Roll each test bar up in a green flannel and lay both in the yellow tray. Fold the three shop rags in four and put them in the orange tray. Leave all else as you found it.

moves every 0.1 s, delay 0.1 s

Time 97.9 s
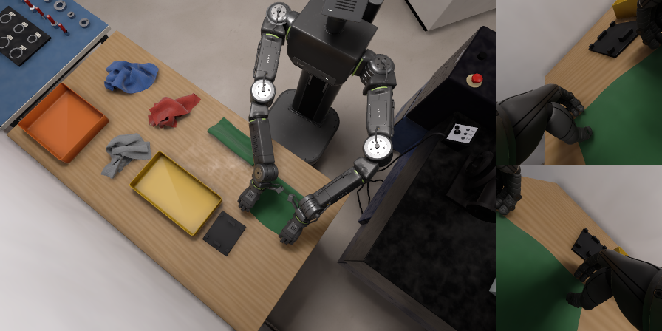C573 R506816303499600499438498422028t512519604i518560605m503560605r489560602l477562592e517760397 L540816275499600499562502578028t513481604i518440605m503440605r490440602l477438591e613749338

R500505504 L500505502
R500504504 L500504502
hold
hold
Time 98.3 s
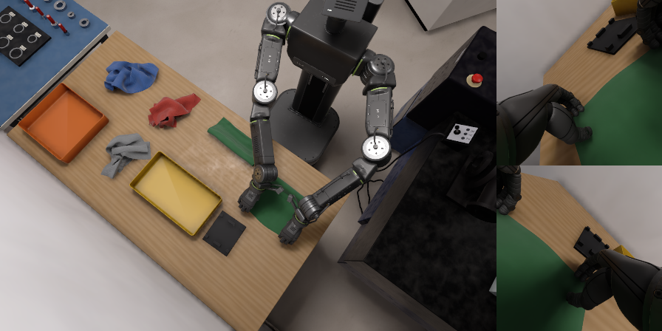C573 R506818303499600499438498422028t513519604i518560605m503560605r489560602l477562592e519762397 L540818275499600498562502578028t512481604i518440605m503440605r490440602l477438591e612751338

hold
Lm500501500
hold
Rt500499501
R500501503t500503500i500496500m500495500r500496500l500496500 L501501502t500496500i500505500m500505500r500505500l500505500
R501501505t500504500 L502501503
R502502506t500504500i500496500m500495500r500496500l500495500 L503501504i500505500m500505500l500505500
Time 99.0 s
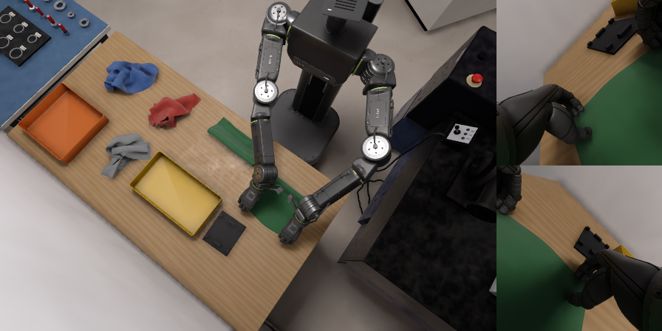C573 R507818303499600499438498422025t513520604i518558605m503557605r489558602l477560592e518762397 L541818276499600498562502578024t512480604i518442605m503443605r490443602l477440591e613751338

R502502507t500504500i500496500m500495500r500496500l500495500 L503501505t500496500i500505500m500505500r500505500l500505500
R502502507t500503500i500496500m500495500r500496500l500494500 L503501505i500505500m500505500l500505500
R503501507t499503500i500496500m500495500r500496500l500494500 L503501506t500497500i500505500m500505500r500505500l500505500
R503501507i500496500m500495500r500496500l500494500 L504501506t500497500i500505500m500505500r500505500l500505500
